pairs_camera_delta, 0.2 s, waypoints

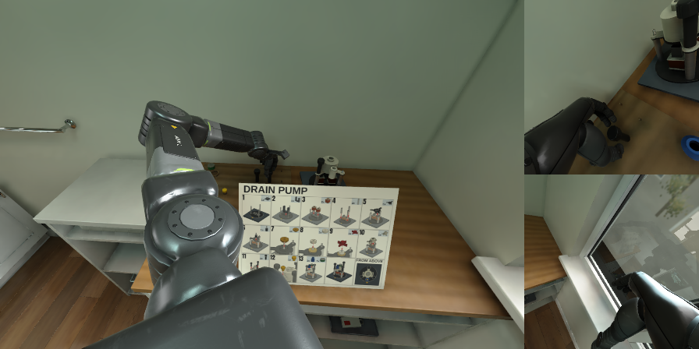R 499 191 49, 0 76 65, 91 -28 32, 96, tips 15 -12 123, 21 106 124, 4 106 125, -13 107 122, -28 104 102. L 33 -13 895, 0 75 66, -40 60 -69, 39, tips 15 -20 124, 24 -74 125, 6 -74 125, -10 -40 66, -21 -39 59. Base. Head 65 41. Camera 1486, 0 -76 -65

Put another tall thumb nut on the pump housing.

R: position x=-1 y=+0 z=+0 rotation rx=+0.1 ry=-0.1 rz=+0.0 | L: position x=+0 y=+0 z=+0 rotation rx=+0.0 ry=+0.0 rz=-0.1 grip=-13 thumb thumb_x=+0 thumb_y=-7 thumb_z=+0 index index_x=+0 index_y=+7 index_z=+0 middle middle_x=+0 middle_y=+9 middle_z=+0 ring ring_x=+0 ring_y=+0 ring_z=+0 little little_x=-1 little_y=+0 little_z=+0 | base forward=+0 left=+0 turn_left=+0.0
